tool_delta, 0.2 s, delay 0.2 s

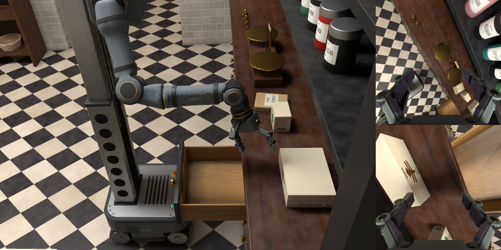R 170 906 901, 34 91 -21, -79 40 47, 106. L 101 492 1702, 45 88 14, 80 -33 -50, 106. Camera 1899, -5 65 76, 100 7 0

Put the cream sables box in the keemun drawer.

R521443530506516476500 L500500500
